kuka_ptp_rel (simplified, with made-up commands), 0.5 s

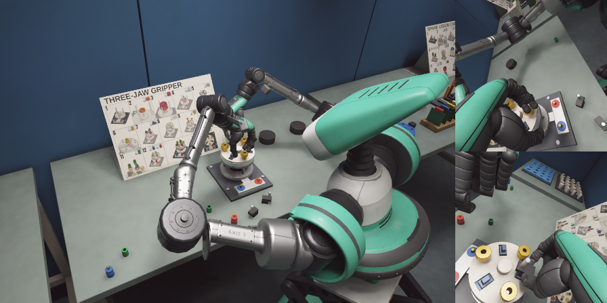R joints 87 34 -49 90 97 -87 -10, 531 -59 152, -20 11 -97, 40 92 2, 4, tips 15 35 124, 15 62 125, 7 45 63, -10 43 56, -22 42 51. L joints 119 46 -79 107 127 -76 -32, 418 41 203, 0 1 -100, 13 99 1, 32, tips 15 -23 124, 24 -70 125, 6 -70 125, -10 -40 66, -21 -39 59. Torso joints 164. Base. Camera -61 700 840, 49 -61 -62, -77 -64 2

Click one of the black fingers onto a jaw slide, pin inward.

R: PTP_REL {A1 -0.89, A2 0.12, A3 -0.14, A4 0.19, A5 -0.36, A6 0.69, A7 -0.42}
R: GRIP(0.0)
L: GRIP(32.4)
